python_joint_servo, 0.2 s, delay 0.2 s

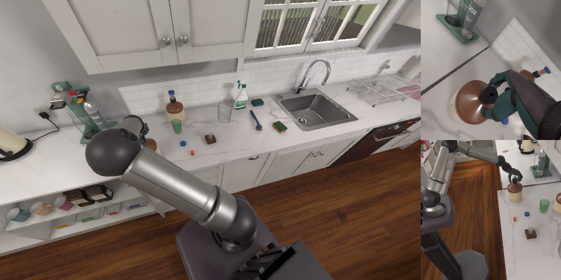R joints -42 53 -41 81 38 23 -2, 679 162 187, -2 -1 -100, 100 -9 -2, 50, tips 15 14 124, 23 79 125, 6 79 125, -10 40 66, -21 38 58. Torso joints 862. Base. Camera 9 116 833, 56 -33 -76, -51 -86 0
arm.servo_j([-0.739, 0.930, -0.709, 1.419, 0.665, 0.406, -0.033])
arm.gripper.move(0.050)
arm.move_thumb(0.015, 0.014, 0.124)
arm.move_index(0.023, 0.079, 0.125)
arm.move_middle(0.006, 0.079, 0.125)
arm.move_ring(-0.010, 0.040, 0.066)
arm.move_little(-0.021, 0.038, 0.058)
torso.move(0.862)
base.move(0.000, 0.000, 0.000)

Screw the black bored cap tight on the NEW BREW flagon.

arm.servo_j([-0.123, 0.842, 0.035, 1.332, 0.668, 0.510, -1.101])
arm.gripper.move(0.051)
arm.move_little(-0.021, 0.039, 0.059)
